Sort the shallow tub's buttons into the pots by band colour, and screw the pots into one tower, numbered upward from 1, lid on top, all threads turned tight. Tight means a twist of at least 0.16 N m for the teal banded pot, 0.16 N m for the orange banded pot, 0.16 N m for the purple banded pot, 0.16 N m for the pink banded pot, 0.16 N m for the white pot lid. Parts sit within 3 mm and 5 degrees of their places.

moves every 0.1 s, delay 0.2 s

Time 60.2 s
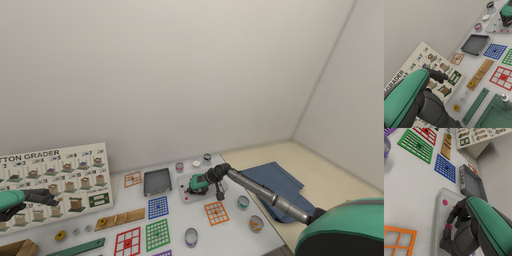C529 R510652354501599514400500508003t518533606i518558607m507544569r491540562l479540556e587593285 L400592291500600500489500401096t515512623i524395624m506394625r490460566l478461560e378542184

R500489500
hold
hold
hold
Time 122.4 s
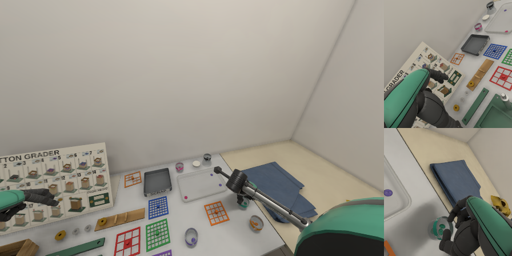C529 R563642340509599489579500562008t517530606i518563607m506544568r490541561l479540555e598593267 L400592291500600500489500401096t515512623i524395624m506394625r490460566l478461560e378542184

Rr500500502
R500499500m500500502
R499497500m500500501r500500502l501500501
R498494502
R494493507500499500500
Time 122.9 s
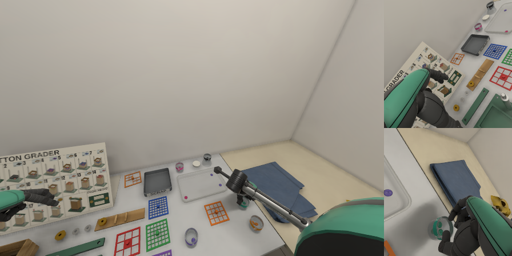C529 R563641340509599489579500562011t517528606i517565607m506543573r490541564l478539559e598593267 L400592291500600500489500401096t515512623i524395624m506394625r490460566l478461560e378542184

R488493513500498500500t500495500i500505500
R481496521500497500500t499490500i499510500
R476498527500497500500t498487503i498515504
R473501531500496500500t497485511i498517513
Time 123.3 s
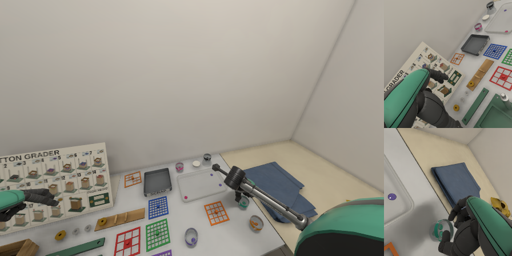C529 R561639342509599489578500563012t517528606i517566607m506543574r490541565l479539559e596594270 L400592291500600500489500401096t515512623i524395624m506394625r490460566l478461560e378542185

R471503533500496500500t499486514i499511513
R470505533501496500500t499491511e470503527
R470504533501496500500t499496505i500502504
R470504533501496500500
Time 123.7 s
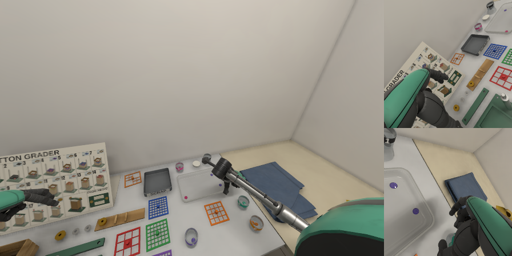C529 R551639354509599489575501566039t515511616i515586619m506543574r490541565l479539559e585597280 L400592291500600500489500401096t515512623i524395624m506394625r490460566l478461560e378542184

R471504533501496500500i500502501
R472504532501496500500t501499500
R475504529501496501500
R480503523501497501500
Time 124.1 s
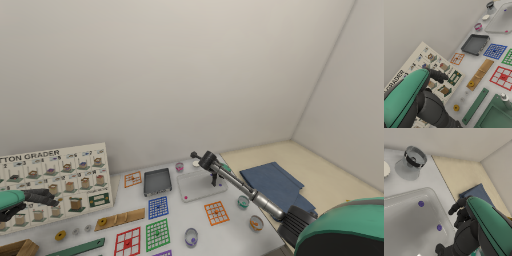C529 R539641368510599490571500570044t514507621i515588623m506543574r490541565l479539559e572597291 L400592291500600500489500401096t515512623i524395624m506394625r490460566l478461560e378542184

R486502515501498500500t500499500
R492501508t499499500
Rt500499500
R500500501
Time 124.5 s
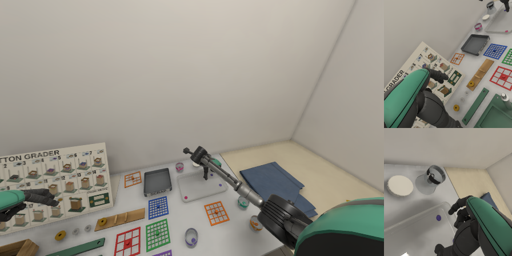C529 R530643378510599490568500573045t515506621i515588623m506543574r490541565l479539559e561595297 L400592291500600500489500401096t515512623i524395624m506394625r490460566l478461560e378542184

hold
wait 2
R500506501
R501512501
R501516501
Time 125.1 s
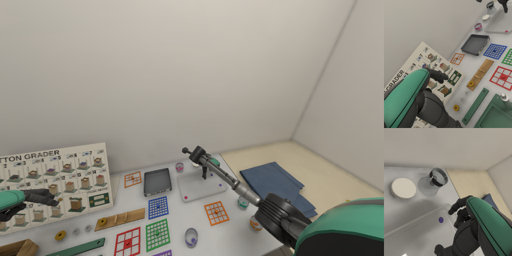C529 R529643379510599491568500573046t515505621i515588623m506543574r490541565l479539559e560595297 L400592291500600500489500401096t515512623i524395624m506394625r490460566l478461560e378542184

R501516501
R500512501
R499506499
R496501496
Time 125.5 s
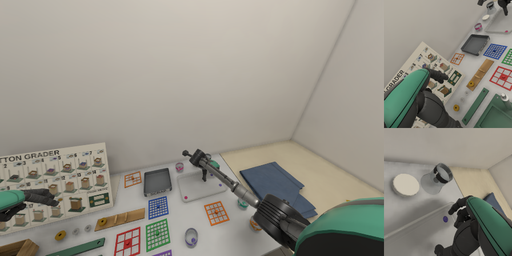C529 R530649380510599491568500573046t515505621i515588623m506543574r490541565l479539559e559596297 L400592291500600500489500401096t515512623i524395624m506394625r490460566l478461560e378542184

R494501492t502500500
R493500491
R493499492
R495496495
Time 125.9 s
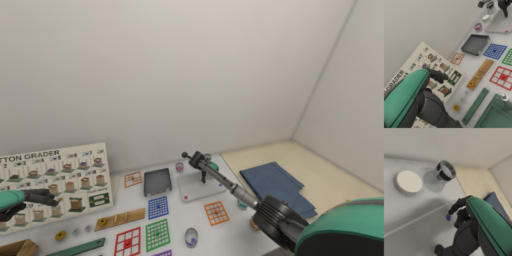C529 R528650378510599491568500573046t515505621i515589623m506543574r490541565l479539559e559596296 L400592291500600500489500401096t515512623i524395624m506394625r490460566l478461560e378542185

R497493497t499502499i500497496
R500491499t499507492i500491487e505497503
R501493500t500513486i501488486
R502495502t500511487i501490490
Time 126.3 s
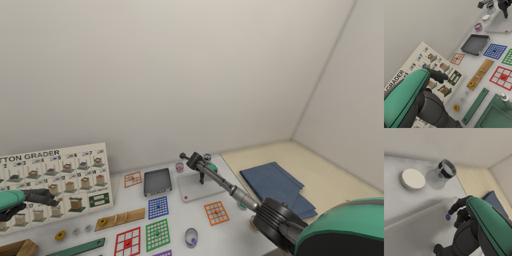C529 R526649376511599491568500573045t517505621i515588622m506543574r490541565l479539559e559597295 L400592291500600500489500401096t515512623i524395624m506394625r490460566l478461560e378542184

R503498502t500510492i501490496
R506498504499502500500t501508497i501494499
R508499506499503501500t501507499i501495500
R509498508500503501500t501507500i501495500
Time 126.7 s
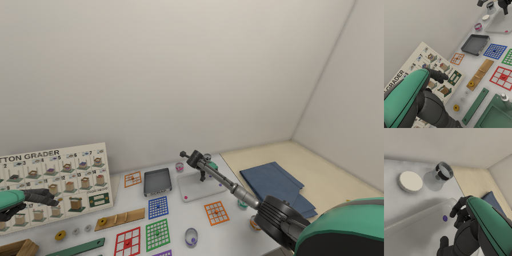C529 R527647376511599491568500573025t516519607i516574608m506543574r490541565l479539559e560596296 L400592291500600500489500401096t515512623i524395624m506394625r490460566l478461560e378542184

R509498508501503500500t499497499i500498499
R508498506t499495500i500498500
R505499504500502500500t501500500i500498500
R503499502t501503500
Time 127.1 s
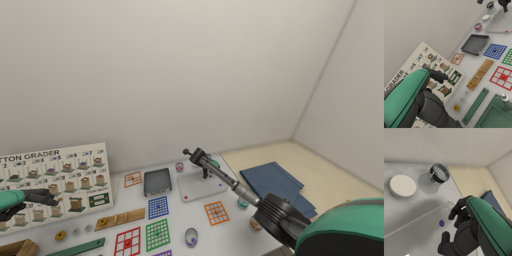C529 R530646379509599490571500570014t517526607i517567608m506543574r490541565l479539559e560595298 L400592291500600500489500401096t515512623i524395624m506394625r490460566l478461560e378542184

Rt501504500
Rt500500499i500499500
Rt500502499i501497499m500500498r500500499l500500499
R500500500t499500500i500499500m500500501r500499501l500500501
